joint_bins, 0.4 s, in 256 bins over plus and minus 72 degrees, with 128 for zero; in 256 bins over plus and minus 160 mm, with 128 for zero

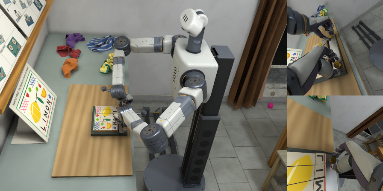R joints 83 12 -112 97 95 -101 -155, 394 -84 859, 0 0 -100, -48 -88 0, 27, tips 15 26 125, 24 68 125, 6 68 125, -10 40 66, -22 40 59. L joints 74 50 -105 119 76 -35 -14, 394 85 857, 0 0 -100, -14 99 0, 27, tips 15 -26 124, 24 -68 125, 6 -68 125, -10 -40 66, -21 -39 59. Torso joints 728. Base. Camera 471 1317 2029, -11 -79 -61, -99 8 7

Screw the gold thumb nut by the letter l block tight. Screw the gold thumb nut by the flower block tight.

131 125 123 136 116 128 111 71 128 128 128 128 128 128 128 128 128 128 128 128 128 128 128 107 131 147 137 88 114 176 70 128 128 128 128 128 128 128 128 128 128 128 128 128 128 128 127 128 128 128
